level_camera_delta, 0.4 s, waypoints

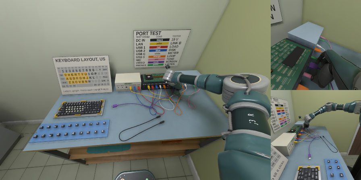R 315 531 555, -3 94 34, 100 1 6, 7, tips 18 31 107, 18 61 109, 7 45 63, -10 43 55, -22 41 51. Base. Head -4 45. Camera 574, 0 71 71, 100 0 0

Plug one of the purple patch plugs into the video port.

R500499504500501496493t502522487i505479486m500500500r500499500l500500500 B500500500
